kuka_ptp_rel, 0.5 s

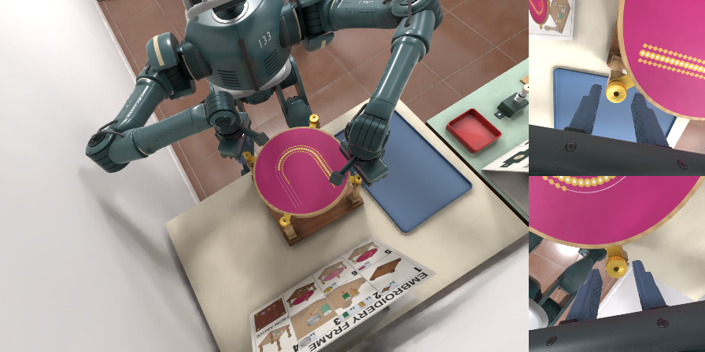R joints 104 33 -81 117 -72 100 -153, 350 -87 219, 0 0 -100, 86 -51 0, 37. L joints 122 30 -116 82 -62 86 148, 517 170 220, 0 0 -100, -97 -24 0, 37. Torso joints 325. Base. Camera 785 -4 982, -42 -6 -91, 27 95 -18

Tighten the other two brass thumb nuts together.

R: PTP_REL {A1 -1.20, A2 0.19, A3 -0.75, A4 0.80, A5 -1.42, A6 -0.87, A7 0.18}
R: GRIP(18.3)
L: PTP_REL {A1 -0.78, A2 0.58, A3 -0.32, A4 1.12, A5 -0.85, A6 -1.57, A7 0.42}
L: GRIP(19.2)
